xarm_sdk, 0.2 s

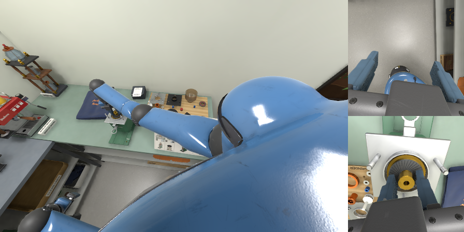R 702 -23 1008, 1 0 -100, 50 87 0, 35. L 375 387 920, 29 18 -94, 50 -86 -1, 94. Base. Head -38 55. Camera 87 -44 1636, 45 -35 -82, -62 -79 0
right.set_servo_cartesian([701.7, -23.2, 1007.6, 179.8, 0.3, 150.2])
right.set_gripper_position(319)
left.set_servo_cartesian([375.3, 386.7, 920.1, -179.6, -20.0, 30.0])
left.set_gripper_position(850)
base.move(0.0, 0.0, 0.0)
head.move(-38.0, 55.0)

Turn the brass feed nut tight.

right.set_servo_cartesian([701.3, -23.9, 1008.2, 179.9, 0.3, 164.7])
left.set_servo_cartesian([375.5, 386.6, 920.1, -179.6, -20.0, 30.0])
